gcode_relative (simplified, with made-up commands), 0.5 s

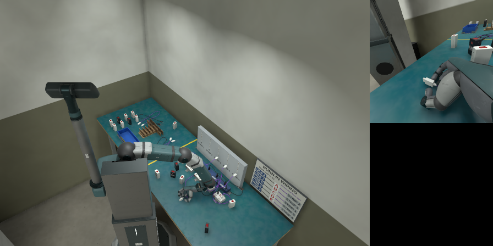R 25 -322 4, -54 54 -65, 71 71 0, 13, tips 17 27 105, 18 65 106, 6 43 72. Base. Camera -1024 -197 1617, 76 -10 -65, -12 -99 1

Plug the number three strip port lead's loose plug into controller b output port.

G91 G1 X13.1 Y-20.0 Z18.7 A-0.2 B-0.2 C2.1 S15.6
M100 (thumb) -0.7 -3.3 1.6
M100 (index) -1.4 5.9 2.2
M100 (middle) 0.0 0.0 2.8
